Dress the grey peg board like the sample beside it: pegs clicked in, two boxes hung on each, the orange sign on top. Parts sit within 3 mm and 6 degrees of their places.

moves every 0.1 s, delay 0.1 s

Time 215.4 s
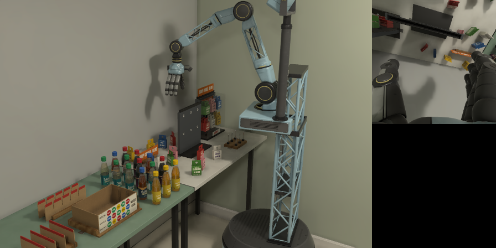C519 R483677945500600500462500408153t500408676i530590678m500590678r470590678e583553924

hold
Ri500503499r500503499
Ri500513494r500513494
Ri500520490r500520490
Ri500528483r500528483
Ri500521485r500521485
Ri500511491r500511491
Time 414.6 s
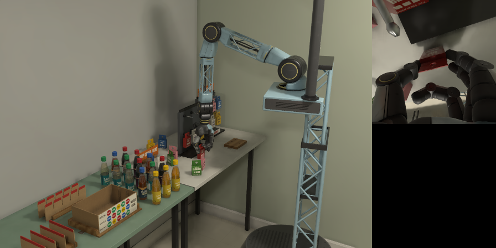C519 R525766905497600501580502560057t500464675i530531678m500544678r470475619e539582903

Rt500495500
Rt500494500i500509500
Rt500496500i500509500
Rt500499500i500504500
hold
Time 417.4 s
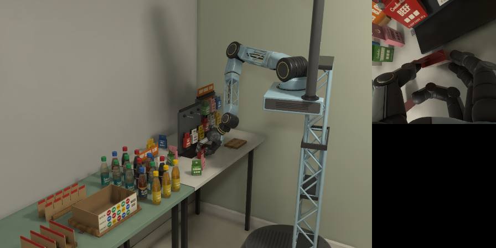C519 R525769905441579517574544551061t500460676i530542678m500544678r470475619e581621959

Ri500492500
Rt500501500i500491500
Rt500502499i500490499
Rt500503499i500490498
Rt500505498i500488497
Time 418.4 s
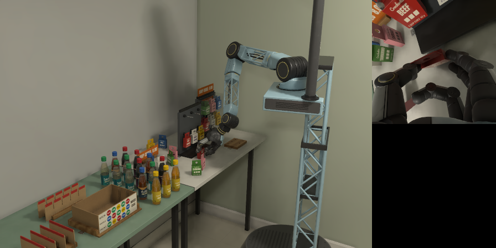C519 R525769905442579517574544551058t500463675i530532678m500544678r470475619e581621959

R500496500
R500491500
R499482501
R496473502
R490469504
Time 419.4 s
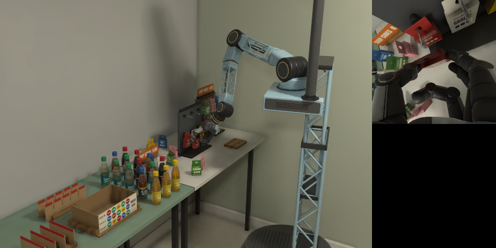C519 R515753909442580517575544550058t500463675i530532679m500544678r470475619e580601956

R496502502
hold
R500500500
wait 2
R499500501
R498501502
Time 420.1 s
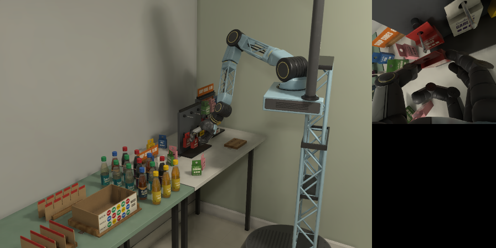C519 R514753910442580517575544550058t500463675i530532679m500544678r470475619e580601956

R495502503500501500500
R493502504
R490502505
R490501507
R491501506
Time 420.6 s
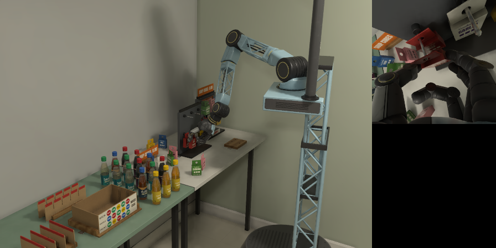C519 R510754913442580518575544549058t500463675i530532679m500544678r470475619e579602955

R493501505
R495502503
R498501502
Re497499497
R500500500
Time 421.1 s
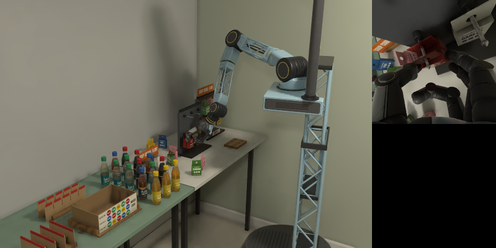C519 R508755915442580518575544549058t500463675i530532679m500544678r470475619e578602955

hold
hold
Rt500501500i500509500
Rt500501500
Rt500499500i500509500
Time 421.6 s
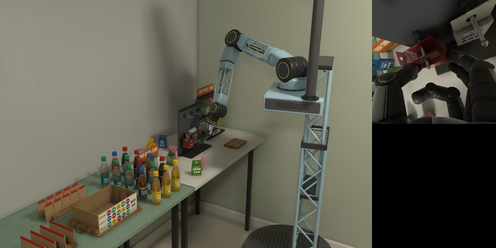C519 R508755914442580518575544549058t500463675i530538679m500544678r470475619e578601954

Ri500508500
Ri500502500
hold
Rt500498501
hold
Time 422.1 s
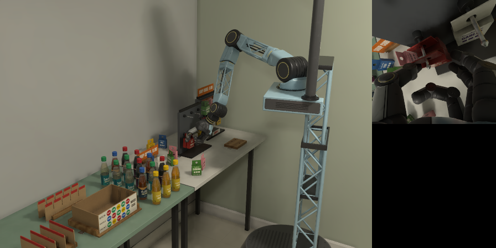C519 R508755914442580518575544549059t500462675i530543679m500544678r470475619e578601954

Rt500498501
Rt500498500
hold
hold
R501498499
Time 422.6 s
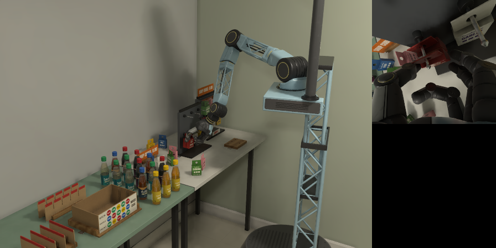C519 R508755914442580518575544549062t500459676i530543679m500544678r470475619e578601954

R503496497
R508492493
R513489488
R512489481
R505491474500502500500
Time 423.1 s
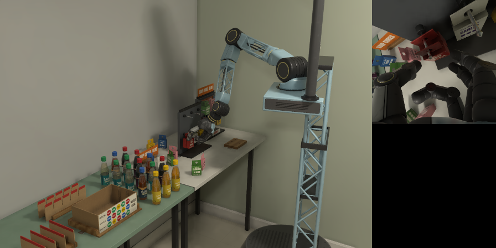C519 R512751909442580518575544549062t500459676i530543679m500544678r470475619e578599954

R489494467500503500500
R474497463500504500500
R466498461501504499500
R463498460501504499500
R462498460500504500500
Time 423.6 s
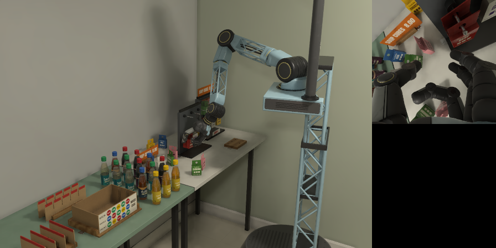C519 R499749890444580522579543544062t500459676i530543679m500544678r470475619e560601940

R462498461500505500500
R462498461500505500500
R461498460500504500500
R461498461500504501500
R463498462500505501500
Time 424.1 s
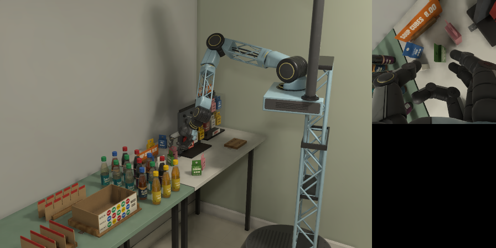C519 R478748869446580527582543537062t500459676i530543679m500544678r470475619e543605921

R464498462500504500500
R467498465501504500500
R474498474
R484499483500502501500
R492499493
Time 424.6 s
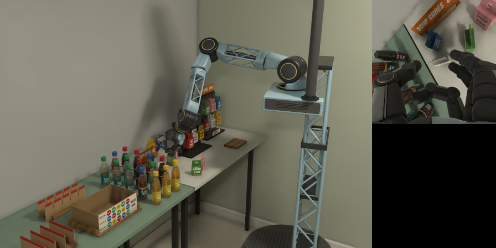C519 R464747854448579531584543532062t500459676i530543679m500544678r470475619e533609907

hold
hold
R501500500
R500501500
R499505501
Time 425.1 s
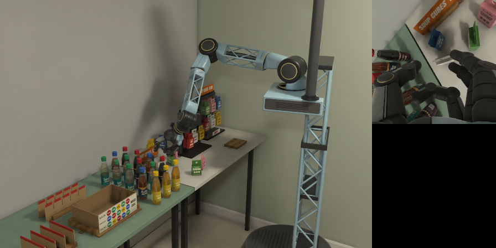C519 R462747853447579531584544532062t500459676i530543679m500544678r470475619e532610905

R497511502
R497521502
R497529502499500499500
R498533501
R499531500
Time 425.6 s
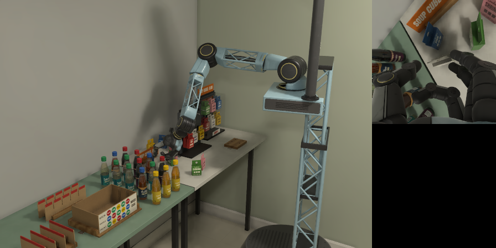C519 R461759854448580530585543531062t500459676i530543679m500544678r470475619e531619904

R501527500
R501521500
R501514500
R500507500
hold
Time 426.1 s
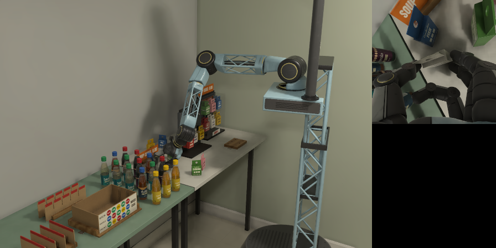C519 R461769854448580530585543531062t500459676i530543679m500544678r470475619e530627902

hold
R500500500
hold
Rt500504500i500490500
hold
Ri500490499
Ri500492499
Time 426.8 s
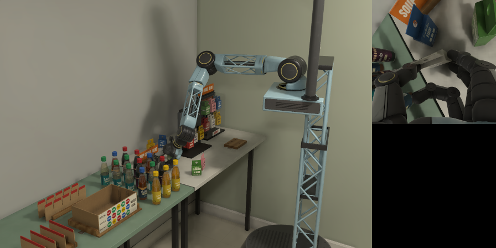C519 R461769854448580530585543531059t500462676i530535679m500544678r470475619e530627902

Rt500503500i500489498
Rt500505500i500489498
Rt500507500i500488497
Rt500509499i500488497
Rt500510498
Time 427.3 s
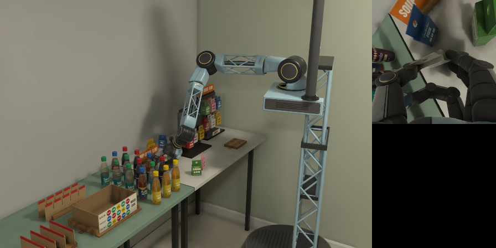C519 R461769854448580530585543531059t500462677i530532678m500544678r470475619e530627902

Rt500511497
hold
hold
R501495500
R501489501
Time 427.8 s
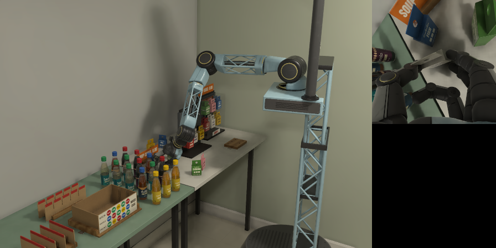C519 R461769854448580530585543531057t500464676i530533679m500544678r470475619e530627902

R504479502
R510472504
R521470509500498500500
R531471514500497500500
R538475518500497500500
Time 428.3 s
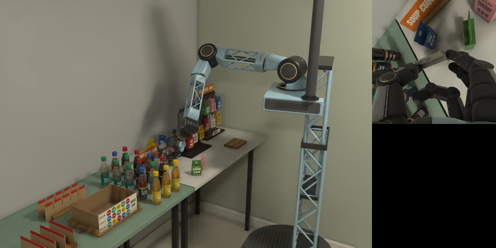C519 R469755857447580529584544533056t500465675i530533679m500544678r470475619e534614910

R541479520500497500500
R540485525500497500500
R537491530500497500500e524487533
R534497536500497500500
R532501540500497500500
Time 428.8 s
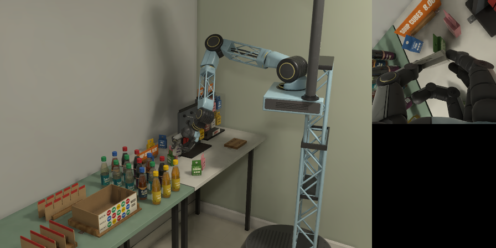C519 R490748872445580525581544538056t500465675i530533679m500544678r470475619e546605926

R531503542500496499500
R531503542499496499500
R530502543499497500500
R531502542500497500500
R531503541500497500500
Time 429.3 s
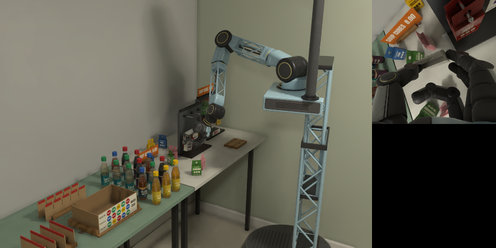C519 R507750894444580521579544543056t500465675i530533679m500544678r470475619e564601944

R531503542500497500500
R531503543500497500500
R530502542499496500500
R529502541499496500500
R527503539500497500500
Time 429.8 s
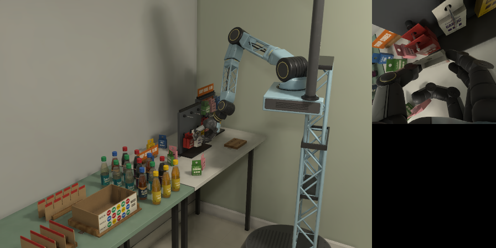C519 R523751916443580517576544548056t500465675i530533679m500544678r470475619e588597959

R518504534500498500500
R507504527500498500500
R498504517
R494503508
R495501503
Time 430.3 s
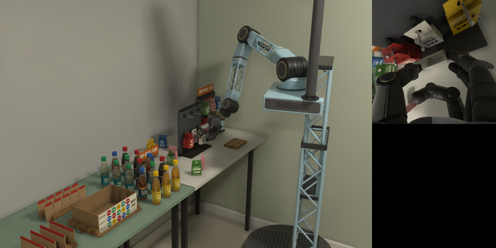C519 R527753928442580515574544550056t500465675i530533679m500544678r470475619e598596964

hold
hold
hold
R498500499501500499500e489496494
R497500500503501498500e483494491
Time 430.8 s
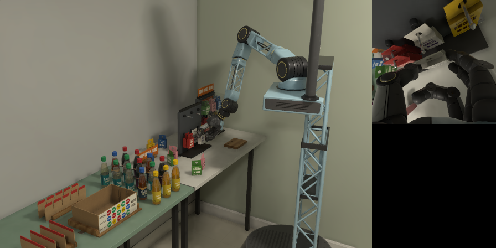C519 R526753928443580515575544550056t500465675i530533679m500544678r470475619e596596963

R495500500505501497500
R493501501506501496500
R491501503505501496500
R489501504504501497500
R489500506
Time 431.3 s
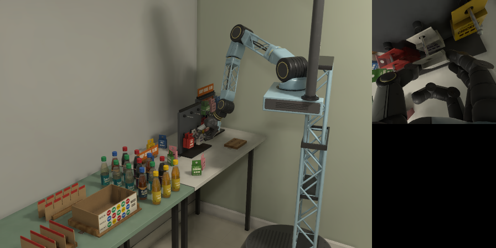C519 R522754930448582523578535552056t500465675i530533679m500544678r470475619e585593956

R489500507501500500500
R492500506501500500500
R495500503
R498500501
R500501500
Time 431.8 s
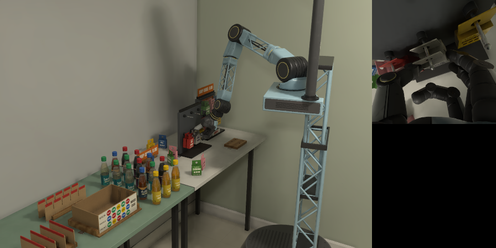C519 R518754932448582524578534553056t500465675i530533679m500544678r470475619e582592955

R501501499
R502501498
hold
hold
hold
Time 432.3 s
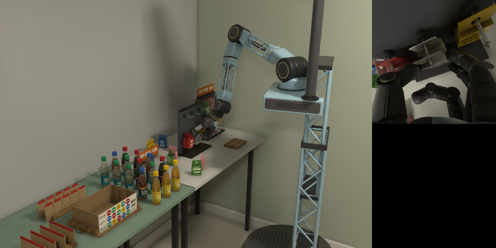C519 R519755932448582524578534553056t500465675i530533679m500544678r470475619e582593955

R500500500t500493500i500509500
Rt500489500
Rt500486499i500510500
R500500500t500488499i500507500
Rt500495500i500501500
Rt500504500
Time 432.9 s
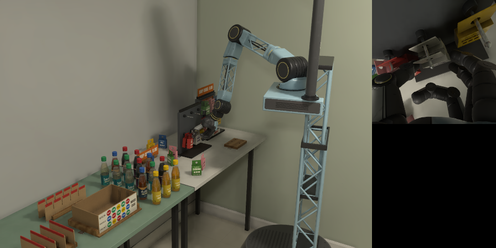C519 R519755932448582524578534553069t500452675i530543679m500544678r470475619e582593955

Rt500512501i500497500
Ri500498500
hold
hold
Ri500501500
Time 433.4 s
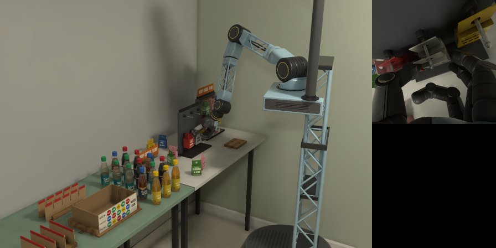C519 R519755932448582524578534553058t500463676i530541679m500544678r470475619e582593955

hold
hold
hold
hold
R501498500
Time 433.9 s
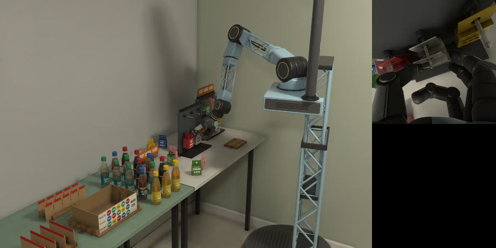C519 R519755932448582524578534553057t500464676i530542679m500544678r470475619e582593955

R503495499
R509489496
R514482492
R516473486500500499500
R513464482501501497500
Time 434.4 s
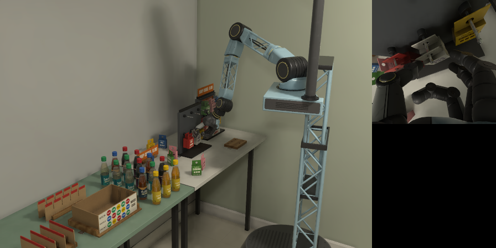C519 R523749929448582524578534553057t500464676i530542679m500544678r470475619e585586954

R505457479503503494500e492453474
R497453477504504491500e496453473
R493453477503504490500e500456474
R492454479503504491500e502460475
R491454479503503492500e502460473
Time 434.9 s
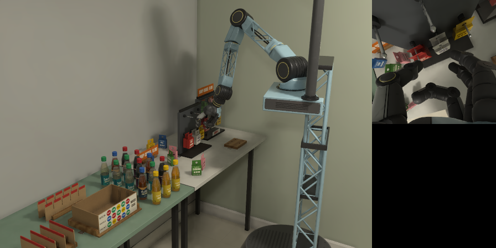C519 R524726918460586531584521549057t500464676i530542679m500544678r470475619e584562941

R490454479503503492500e498455462
R489453479502504492500e496450451
R487453479501504492500e498450447
R480458484500503492500e500461456
R471468492499502493500
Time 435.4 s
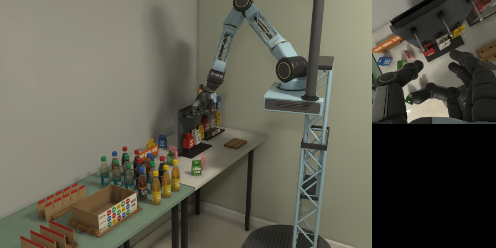C519 R519701908474590536589508544057t500464676i530542679m500544678r470475619e584539918

R460481502498502493500
R451492510497501494500
R446498514496500495500e483524515
R445499516495500495500
R446499516494499496500
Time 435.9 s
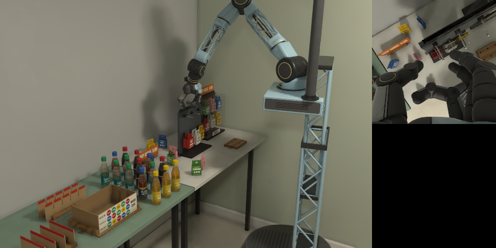C519 R496694911486594532591499542057t500464676i530542679m500544678r470475619e577546920

R446500515493498496500
R446500516492497497500
R446499517492497497500
R447499517492497498500
R447500515491496498500
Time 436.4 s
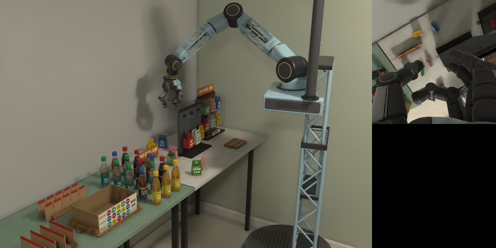C519 R467694919493598518589498546057t500464676i530542679m500544678r470475619e566567929

R450502515491496498500
R453507515492496498500
R462517511493496499500
R475531507496498500500
R488543504499499501500
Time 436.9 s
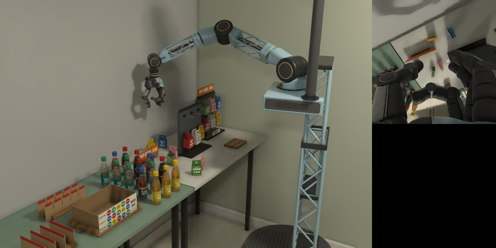C519 R444699926498600502586501552057t500464676i530542679m500544678r470475619e553592930

R497550502
R500554500500500501500
R500556499
R500555500
R501552500
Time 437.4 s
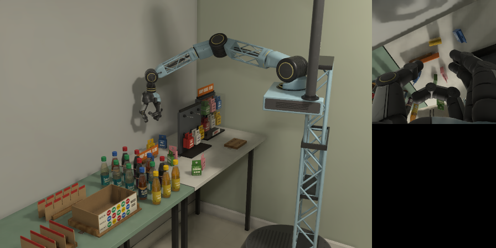C519 R442727927498600501585502552057t500464676i530542679m500544678r470475619e548611930

R501542500
R500530499
R500517500
hold
hold
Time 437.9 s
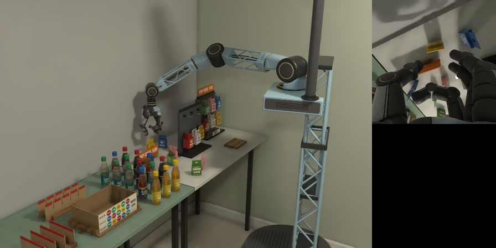C519 R442744927497600501585502552057t500464676i530542679m500544678r470475619e546621929

R500499500
hold
R499503500
R499508501501500500500
R498516502
